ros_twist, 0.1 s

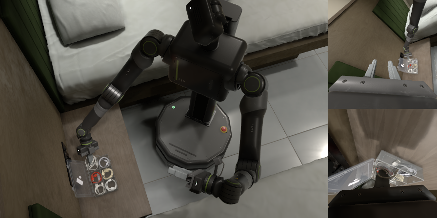R 565 -398 56, 54 40 -74, -83 39 -40, 0. L 575 95 702, 2 -97 -25, -54 20 -82, 33. Camera 894 205 1843, -41 -20 -89, -45 89 1

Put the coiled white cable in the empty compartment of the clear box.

right_twist: {linear: {x: -0.004, y: 0.002, z: 0.007}, angular: {x: 0.00, y: 0.00, z: 0.00}}
right_gripper: {position: 0.000}
left_twist: {linear: {x: 0.003, y: 0.003, z: -0.029}, angular: {x: 0.00, y: 0.00, z: 0.00}}
left_gripper: {position: 0.033}
